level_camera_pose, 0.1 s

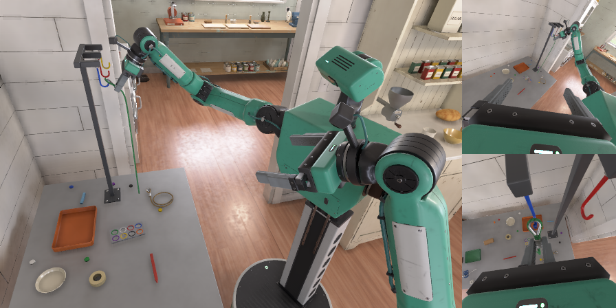R -394 476 1029, -54 82 -17, -30 0 95, 14. L 118 313 424, -66 45 60, 60 -17 78, 110. Base. Camera 1898, 5 59 80, 100 -8 0
R402619507446582483470500595014 L530578356434545560560483578110 B500500500

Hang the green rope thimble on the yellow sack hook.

R403614509450585483470501595000
